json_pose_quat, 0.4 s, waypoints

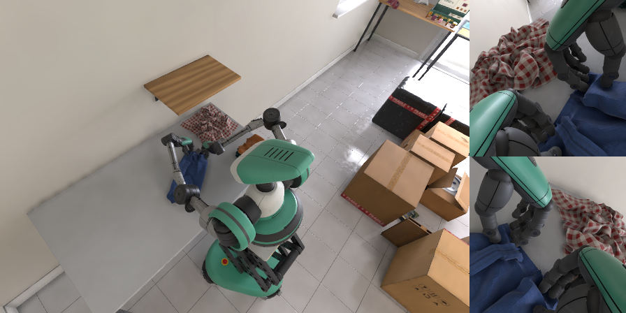R 541 -102 17, 5 10 -99, 89 -45 0, 16, tips 15 32 124, 21 62 125, 4 63 124, -13 63 122, -28 65 110. L 627 -44 17, -9 -2 -100, -14 99 -1, 14, tips 16 -35 123, 21 -63 125, 4 -64 125, -13 -63 122, -28 -66 110. Base. Camera -89 515 1225, 33 -49 -80, -73 -67 11
{"right": {"position": [0.541, -0.102, 0.017], "rotation": [0.027, -0.849, -0.525, -0.047], "gripper": 0.016, "thumb": [0.015, 0.032, 0.124], "index": [0.021, 0.062, 0.125], "middle": [0.004, 0.063, 0.124], "ring": [-0.013, 0.063, 0.122], "little": [-0.028, 0.065, 0.110]}, "left": {"position": [0.627, -0.044, 0.017], "rotation": [0.045, 0.068, -0.997, 0.007], "gripper": 0.014, "thumb": [0.016, -0.035, 0.123], "index": [0.021, -0.063, 0.125], "middle": [0.004, -0.064, 0.125], "ring": [-0.013, -0.063, 0.122], "little": [-0.028, -0.066, 0.110]}, "base": [0.000, 0.000, 0.000]}

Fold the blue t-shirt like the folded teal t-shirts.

{"right": {"position": [0.539, -0.102, 0.012], "rotation": [0.030, -0.849, -0.526, -0.043], "gripper": 0.000, "thumb": [0.017, 0.050, 0.119], "index": [0.021, 0.054, 0.123], "middle": [0.004, 0.060, 0.124], "ring": [-0.013, 0.058, 0.122], "little": [-0.027, 0.060, 0.110]}, "left": {"position": [0.628, -0.042, 0.011], "rotation": [0.048, 0.068, -0.997, 0.005], "gripper": 0.000, "thumb": [0.017, -0.048, 0.120], "index": [0.021, -0.055, 0.123], "middle": [0.004, -0.060, 0.124], "ring": [-0.013, -0.059, 0.121], "little": [-0.028, -0.061, 0.110]}}
